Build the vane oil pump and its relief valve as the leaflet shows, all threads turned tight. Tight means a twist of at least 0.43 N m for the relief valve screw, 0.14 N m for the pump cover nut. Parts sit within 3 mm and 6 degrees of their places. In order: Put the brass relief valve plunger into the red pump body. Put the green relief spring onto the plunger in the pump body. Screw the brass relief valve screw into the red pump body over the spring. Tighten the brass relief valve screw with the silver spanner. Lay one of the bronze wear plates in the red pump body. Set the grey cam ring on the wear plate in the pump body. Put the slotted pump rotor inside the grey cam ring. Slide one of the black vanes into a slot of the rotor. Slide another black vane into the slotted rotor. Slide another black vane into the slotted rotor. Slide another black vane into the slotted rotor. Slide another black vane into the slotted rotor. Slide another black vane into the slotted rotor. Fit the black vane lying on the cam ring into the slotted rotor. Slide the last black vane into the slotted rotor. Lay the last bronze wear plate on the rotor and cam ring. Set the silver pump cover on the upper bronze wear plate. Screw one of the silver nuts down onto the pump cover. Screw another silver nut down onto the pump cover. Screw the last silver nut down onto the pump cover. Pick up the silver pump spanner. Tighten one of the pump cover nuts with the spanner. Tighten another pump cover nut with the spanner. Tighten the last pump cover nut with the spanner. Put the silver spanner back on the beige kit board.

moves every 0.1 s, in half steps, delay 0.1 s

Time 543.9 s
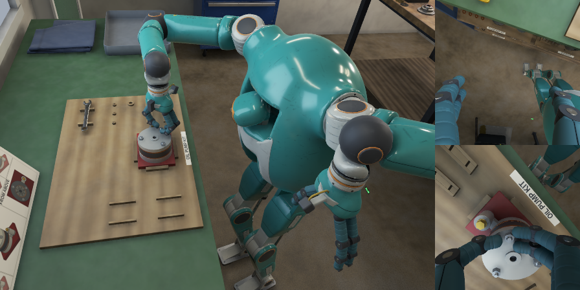C545 R468685452500600499594500466013t500484629i512515631m488515631e459635526 L560641337500600500457500590126t500575645i512426647m488426647e634595335

R500500500500390502500
R500500498500392502500
R502500498500390500500
R502500498500390500500
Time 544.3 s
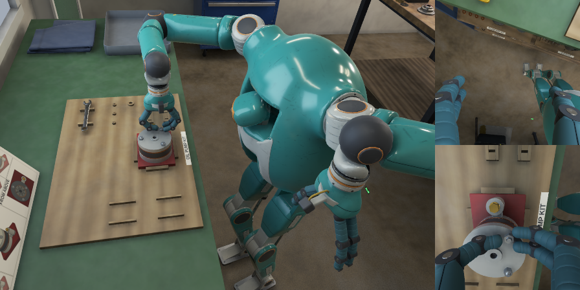C545 R468685451500600499590501545013t500484629i512515631m488515631e459634525 L560641337500600500457500590126t500575645i512426647m488426647e634595335

R502500498500392500500
R502502500500390502500
R502502500500414500500
R500502500500458500500
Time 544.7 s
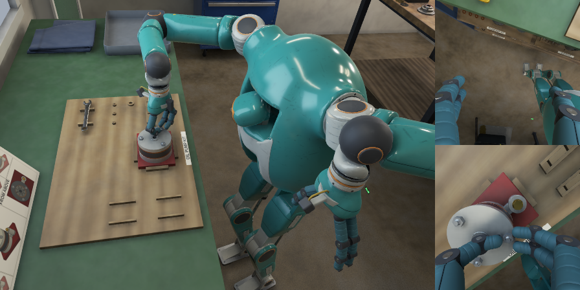C545 R469685451500600499536501593013t500484629i512515631m488515631e458634525 L560641337500600500457500590126t500575645i512426647m488426647e634595335

hold
hold
hold
Rt500505500i500494500m500495500
hold
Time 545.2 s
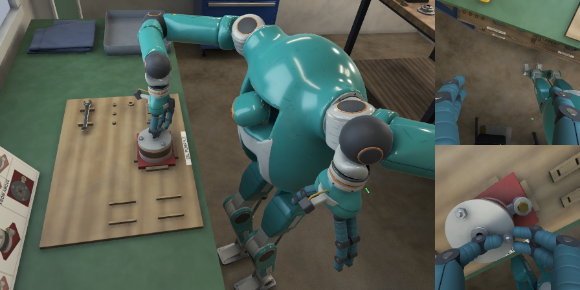C545 R469685451500600499531501595012t500485629i512514631m488514631e458634525 L560641337500600500457500590126t500575645i512426647m488426647e634595335

Rm500495500
Rt500499500i500494499m500495500
Ri500494500m500495500
Rm500495500
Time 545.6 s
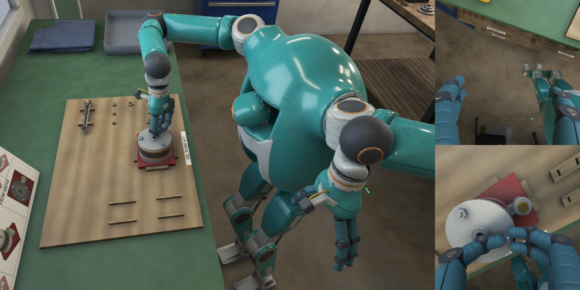C545 R469685451500600499532501595004t500487630i512507631m488509631e458634525 L560641337500600500457500590126t500575645i512426647m488426647e634595335

Rt500502499i500500499m500499499
Rt500505497i500499498m500498498
Rt500508496i500498497m500497497
hold
R500500500500522500500i500495497m500494496e500492500
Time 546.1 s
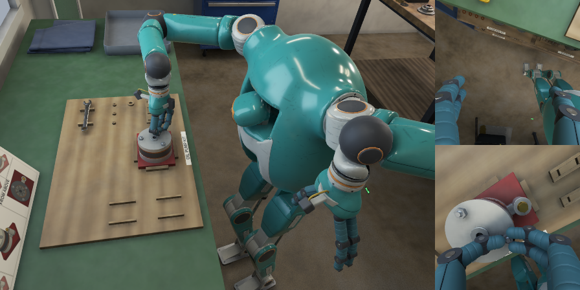C545 R469685451500600499532501595002t500488629i512507631m488509631e458634525 L560641337500600500457500590126t500575645i512426647m488426647e634595335

R498500500500564500500
R498500500500594500500t500505498i500496498m500494497
R498500500500604500500t500504498m500495497
R498500500500606500500t500505498
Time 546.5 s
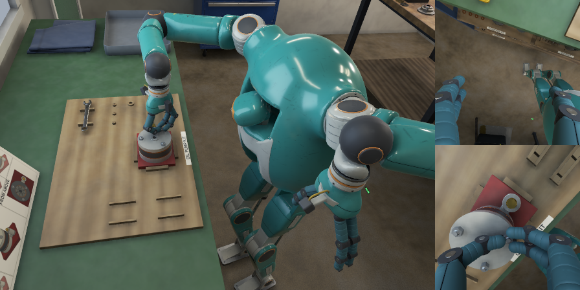C545 R468685451499600499579501562002t500489629i512507631m488509631e459633525 L560641337500600500457500590126t500575645i512426647m488426647e634595335

R498500502500606500500i500495497m500494496
R498500502500606500500t500506497m500493496
R498500502500606500500
R498500502498606500500i500494497
